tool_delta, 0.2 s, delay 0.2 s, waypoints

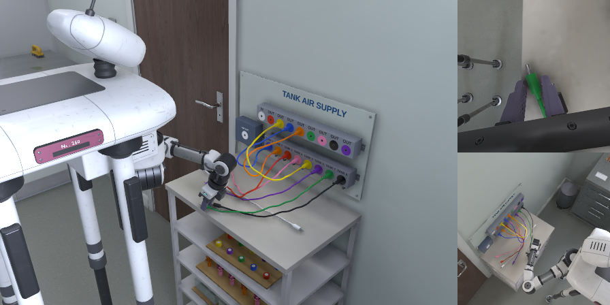R -86 908 1282, -32 92 23, 57 -1 82, 23. Base. Camera 924, 0 47 88, 100 0 0

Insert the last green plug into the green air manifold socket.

R500500500500500500477 B500500500
